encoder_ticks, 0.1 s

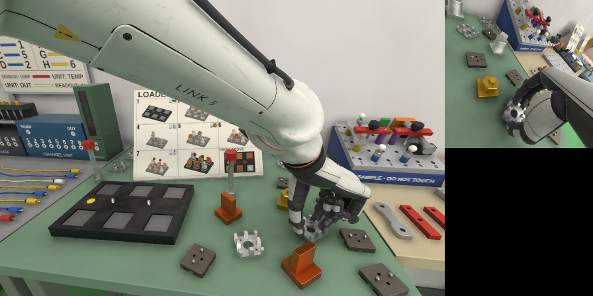R joints 17 22 95 -29 33 24, 713 -222 849, 0 0 -100, 83 -56 0, 42, tips 21 34 176, 33 97 178, 9 97 177, -14 58 84, -30 58 76. Torso joints 361. Base. Camera 312 -236 1180, 79 47 -40, 50 -86 -1
2246,2303,3128,1714,2419,2320,42,21,34,176,33,97,178,9,97,177,-14,58,84,-30,58,76,361,0,0,2048

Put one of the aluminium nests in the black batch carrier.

2241,2267,3135,1736,2447,2271,27,22,50,173,32,88,176,9,91,175,-14,59,81,-30,59,74,362,0,0,2048
